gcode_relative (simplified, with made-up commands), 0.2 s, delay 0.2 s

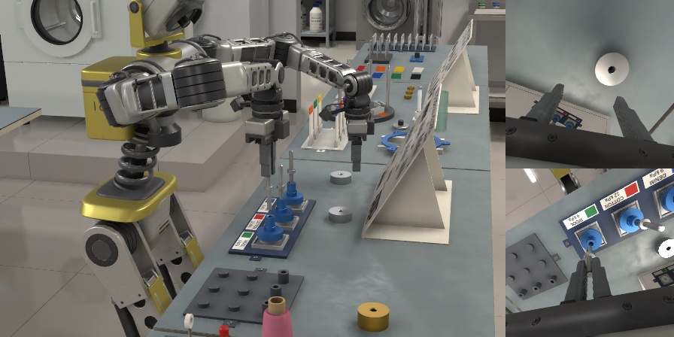R 323 -109 1000, 0 0 -100, 21 98 0, 9. L 441 323 887, 0 0 -100, -21 98 0, 76. Base. Camera 768 -1701 1567, -27 91 -32, 96 28 -2

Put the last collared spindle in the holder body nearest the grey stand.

T1 G91 G1 X0.1 Y-0.5 Z-0.2 A0.0 B0.0 C0.0 S6.2
